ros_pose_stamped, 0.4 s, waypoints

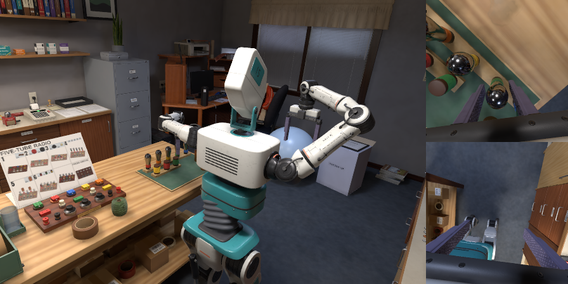R 340 -150 406, 0 0 -100, 0 -100 0, 128. L 365 711 71, 0 0 -100, 60 80 0, 57. Base. Camera -892 -621 884, 72 58 -37, 64 -76 5
right_pose: {position: {x: 0.3404, y: -0.1503, z: 0.4061}, orientation: {x: -1.000, y: 0.000, z: 0.000, w: 0.000}}
right_gripper: {position: 0.1280}
left_pose: {position: {x: 0.3651, y: 0.7109, z: 0.0714}, orientation: {x: -0.318, y: -0.948, z: -0.001, w: 0.001}}
left_gripper: {position: 0.0567}
base: {forward: 0.0000, left: 0.0000, turn_left: 0.000}

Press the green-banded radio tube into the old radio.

right_pose: {position: {x: 0.3399, y: -0.1509, z: 0.4063}, orientation: {x: -1.000, y: 0.000, z: 0.000, w: 0.000}}
left_pose: {position: {x: 0.3651, y: 0.7109, z: 0.0715}, orientation: {x: -0.323, y: -0.946, z: -0.001, w: 0.001}}
left_gripper: {position: 0.0199}
